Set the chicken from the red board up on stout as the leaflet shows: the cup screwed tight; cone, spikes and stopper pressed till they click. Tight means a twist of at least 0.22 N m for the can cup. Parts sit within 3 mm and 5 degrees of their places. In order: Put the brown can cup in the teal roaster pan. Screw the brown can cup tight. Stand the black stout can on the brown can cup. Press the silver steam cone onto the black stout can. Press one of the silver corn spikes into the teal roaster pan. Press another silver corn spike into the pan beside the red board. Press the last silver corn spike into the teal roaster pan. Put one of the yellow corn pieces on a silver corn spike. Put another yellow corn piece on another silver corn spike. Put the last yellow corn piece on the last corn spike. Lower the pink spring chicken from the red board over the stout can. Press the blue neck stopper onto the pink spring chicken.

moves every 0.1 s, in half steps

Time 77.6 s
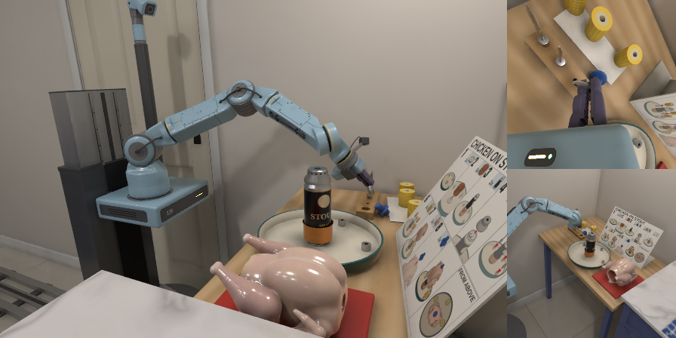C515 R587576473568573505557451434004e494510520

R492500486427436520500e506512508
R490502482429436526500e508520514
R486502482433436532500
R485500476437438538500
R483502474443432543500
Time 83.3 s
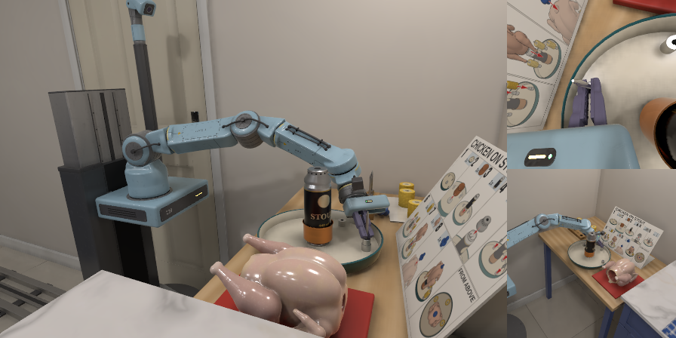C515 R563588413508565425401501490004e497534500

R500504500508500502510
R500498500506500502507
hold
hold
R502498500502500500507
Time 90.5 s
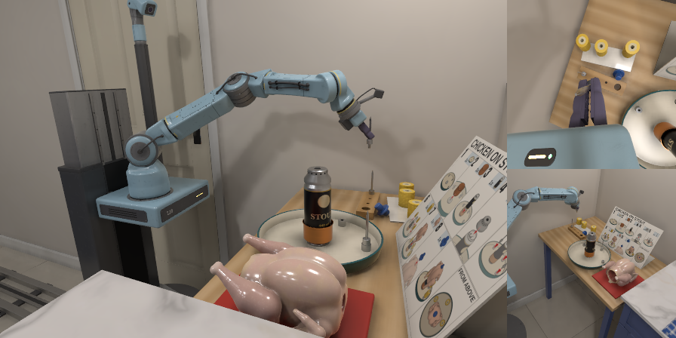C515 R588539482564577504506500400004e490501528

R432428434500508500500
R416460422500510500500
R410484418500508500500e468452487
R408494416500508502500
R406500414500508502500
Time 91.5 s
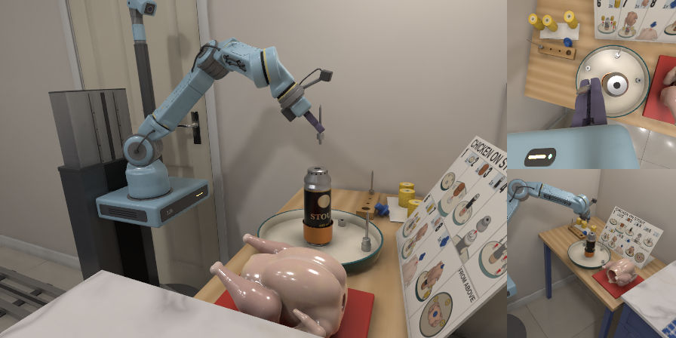C515 R540528438564576495492500400003e472478513

R408522416500510502500
R416544422500510500500
R438576440500508500500
R455602459500508500500e521534465
R473622475500508500500
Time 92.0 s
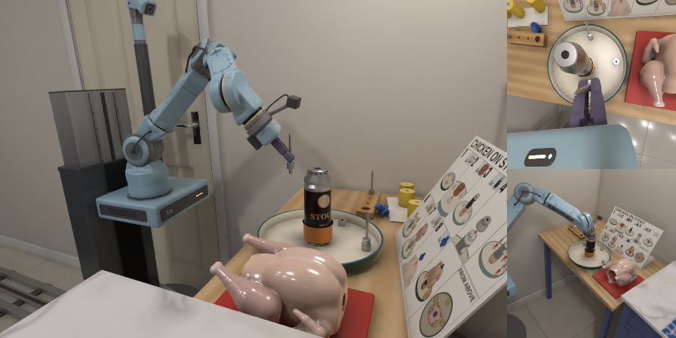C515 R520544419564577490484500401004e471480501

R484624486500508500500
R490628488500508502500
R498620484500508502500
R523596465500506500500
R545570445e535584457
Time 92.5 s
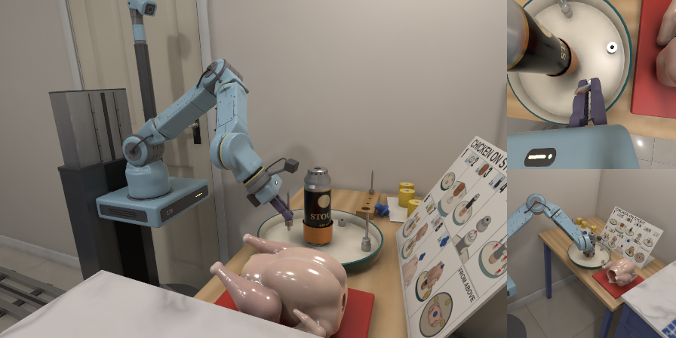C515 R520576414562577485477500403004e480497491

R549538449
R541514463
R525502477
R514500488
R506498496
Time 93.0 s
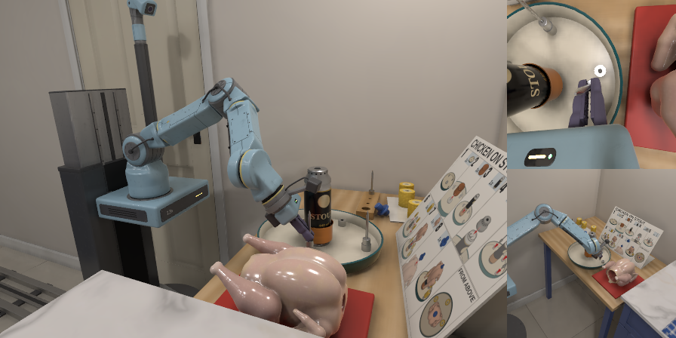C515 R529582404562577485477500403004e483508485

hold
hold
hold
hold
R508500490
R517500480
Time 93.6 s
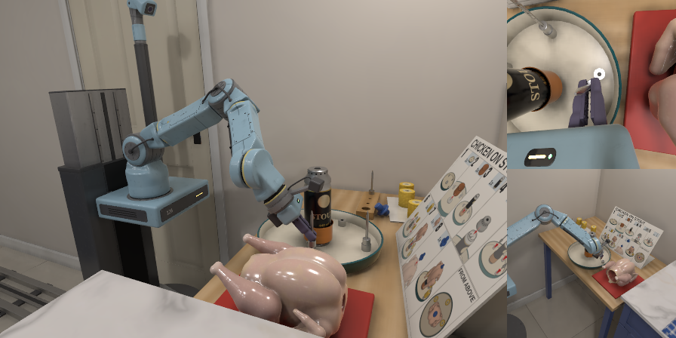C515 R531582403562577485477500403004e483509484

R519504474
R517508478
R510512488
R502518496
R500516500
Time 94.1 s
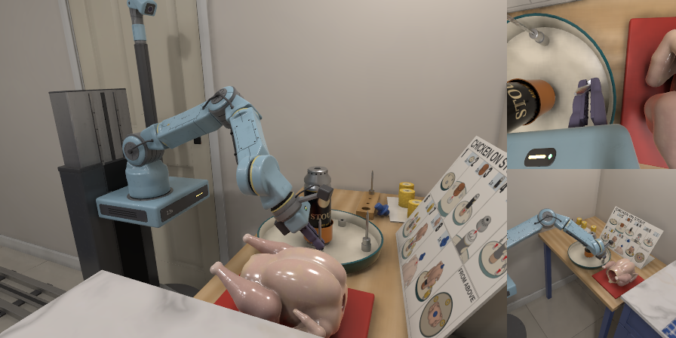C515 R533585399562577485477500403004e484514480

R500516500
hold
hold
hold
R500508500
R500516500
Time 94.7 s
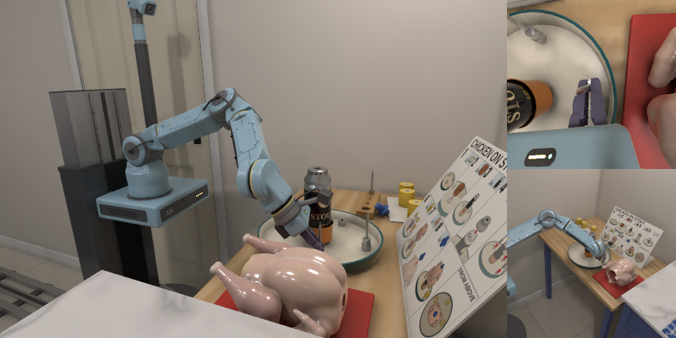C515 R533587399562577485477500403004e484516479

R500518500
R500514500
R500522500
R500528500
R500532498
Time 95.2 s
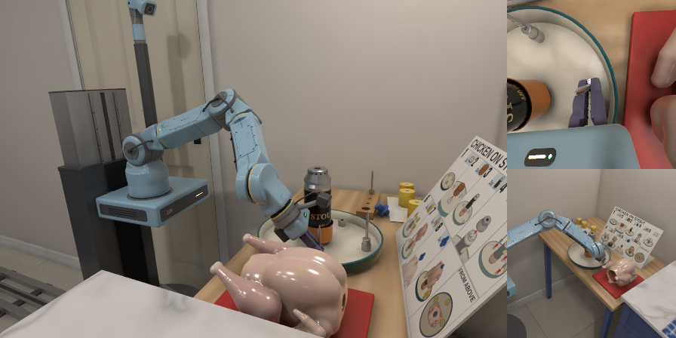C515 R533588399563576485477500403004e484516479

R500536498
R500542498
R500546498
hold
hold
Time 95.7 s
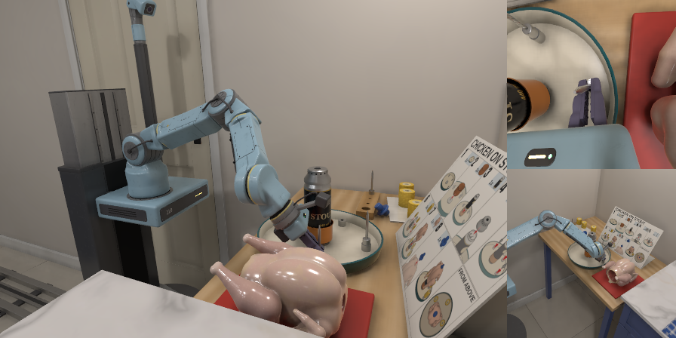C515 R533588399565575485477500403004e484517479

hold
R500522498e508516504
R500502498502502506510
R500498498500502506507
R500496498500500504500
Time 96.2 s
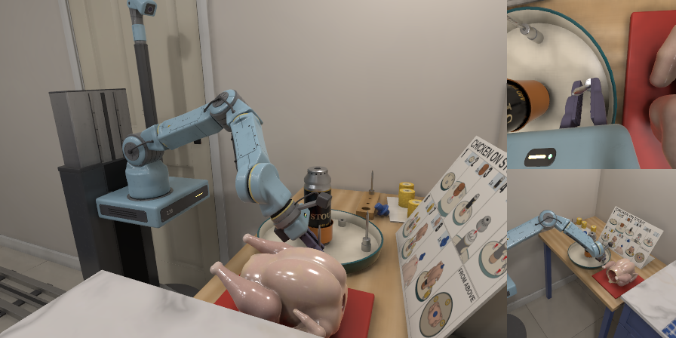C515 R533588399563576484476500403013e484517480

hold
R498498500500500500507
R498500496
R496498492
R484488496
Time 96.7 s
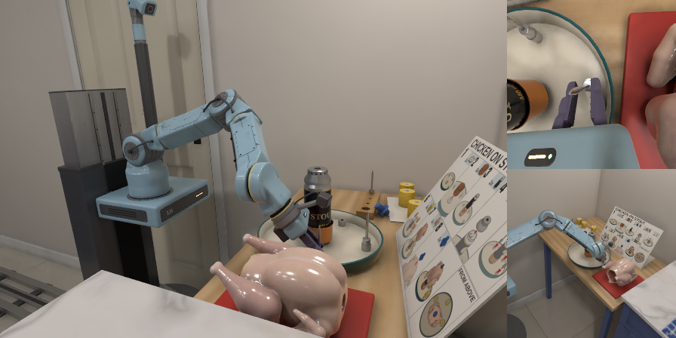C515 R532588398563576485477500403020e484517479

R472468505
R472434513500498500500
R478406513500496500500
R492390514500494500500e477438521
R504380514502492500503e477444521
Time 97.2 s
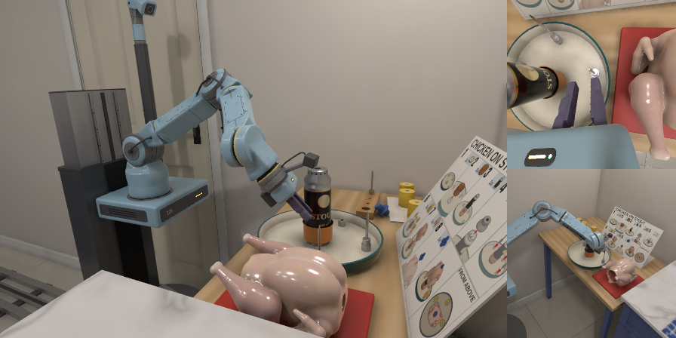C515 R527565401563576487480499402020e479502483

R515378520502492502500e479448521
R521380529500490500500e481450526
R537402549500490500500e489460538
R552420571500490500500
R566452592500490500500
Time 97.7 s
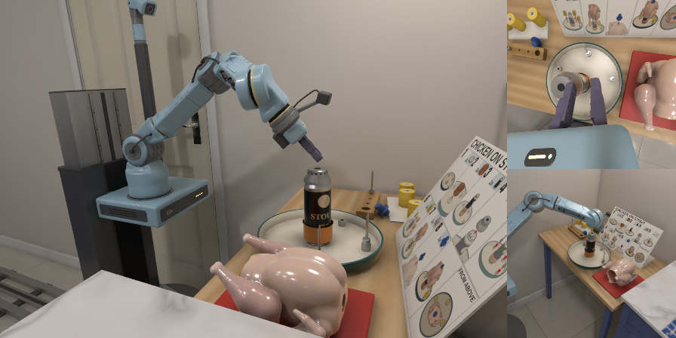C515 R537538415564576493489500401023e475490493

R571478598500490500503
R575494602500490500500
R573498602500492500500e522504569
R571500604500492500500
R573502604500492500500
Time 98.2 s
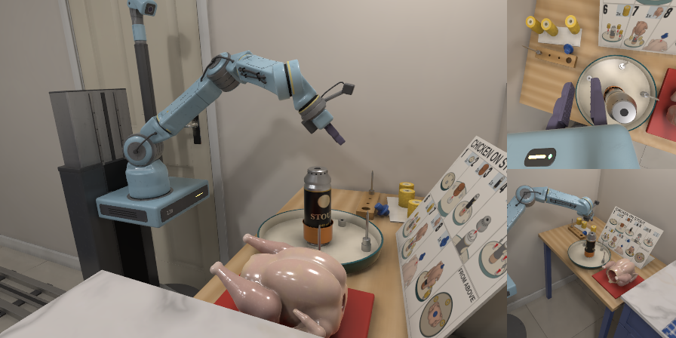C515 R557536442564577498497500400026e480488511

R573500604500492500500
R575502604500492500500
R575502604500492500503
R571502600500492498500e521528547
R571508602500490498500e523534545
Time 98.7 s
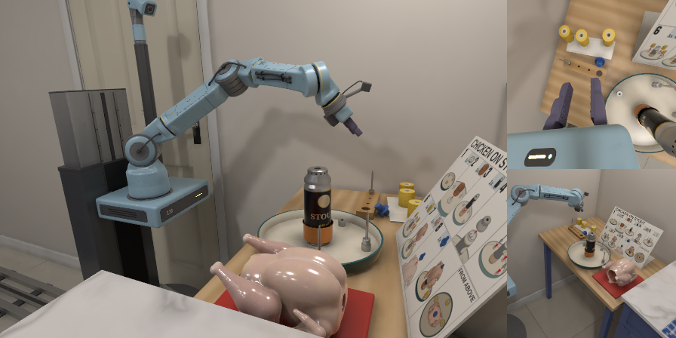C515 R577537471564576503505500400029e485493525

R571520602500488500500
R562548588500490500500
R550578571500490500500
R535602549500492500500
R519614529500492498503
